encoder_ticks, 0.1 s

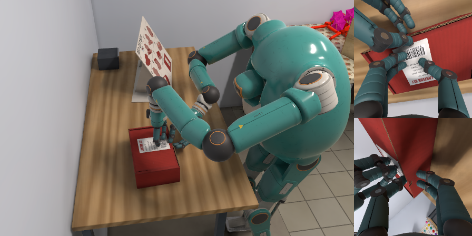R joints 55 36 -71 124 0 -65 -90, 431 53 68, 68 51 -52, -62 4 -78, 18, tips 0 -20 147, 12 15 147, -12 15 146. L joints 78 33 -55 89 71 -100 -42, 490 54 92, 1 -1 -100, 30 96 0, 24, tips 0 20 145, 12 -20 147, -12 -21 147. Torso joints 468. Base. Camera 551 963 915, -11 -78 -62, -99 14 0
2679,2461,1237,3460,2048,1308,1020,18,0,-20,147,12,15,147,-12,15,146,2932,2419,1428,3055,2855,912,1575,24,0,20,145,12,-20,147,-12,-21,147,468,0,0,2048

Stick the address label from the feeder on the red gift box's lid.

2694,2465,1242,3465,2087,1297,1016,0,0,1,139,12,15,146,-12,14,146,2932,2419,1428,3055,2857,910,1575,26,0,22,145,12,-20,147,-12,-22,147,467,0,0,2048
